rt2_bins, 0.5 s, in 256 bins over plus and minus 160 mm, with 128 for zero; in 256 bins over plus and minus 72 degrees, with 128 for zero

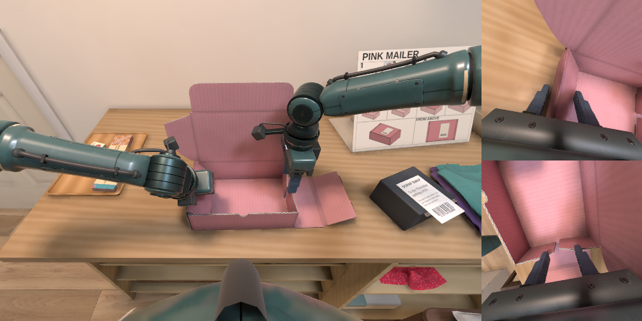R 473 -120 80, 2 0 -100, 100 4 2, 48. L 467 107 45, 52 -8 -85, 4 -99 12, 48. Base. Head 0 45. Camera 110 0 503, 71 0 -70, 0 -100 0

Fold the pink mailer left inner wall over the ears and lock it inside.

0 128 128 128 128 128 128 141 128 136 120 137 128 128 232 128 128 128 128 128
